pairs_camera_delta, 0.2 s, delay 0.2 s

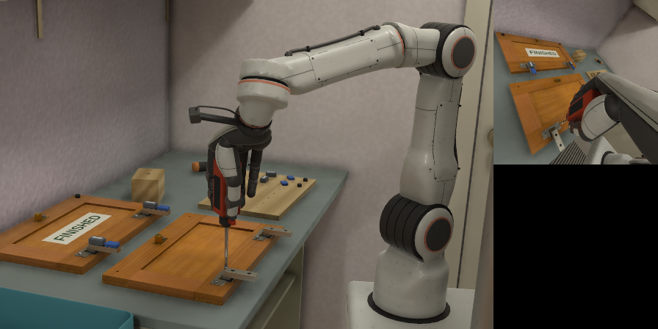R -43 78 1343, -6 96 28, -27 -28 92, 36, tips 13 40 175, 31 94 178, 7 100 178, -18 90 173, -39 93 155. Camera 1391, 3 -96 -26

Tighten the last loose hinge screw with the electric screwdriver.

position x=+1 y=+10 z=+3 rotation rx=+0.1 ry=+0.2 rz=-0.3 grip=-15 thumb thumb_x=+10 thumb_y=+35 thumb_z=-11 index index_x=-2 index_y=-20 index_z=-6 middle middle_x=+0 middle_y=-16 middle_z=-5 little little_x=+0 little_y=+0 little_z=+0
